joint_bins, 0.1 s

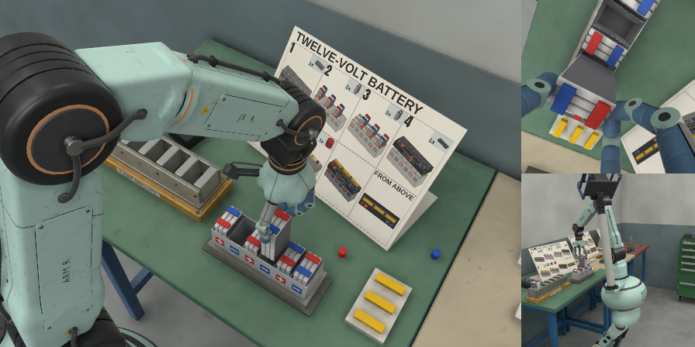R joints 16 3 120 2 50 -18, 354 -105 180, -1 -1 -100, 100 2 -1, 35, tips 0 -58 146, 5 7 144, -6 7 144. Torso joints 280. Base. Camera -59 -336 938, 49 34 -80, 57 -82 1

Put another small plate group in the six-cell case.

128 132 129 128 123 128 36 128 128 128 128 128 128 128 128 128 128 128 128 128
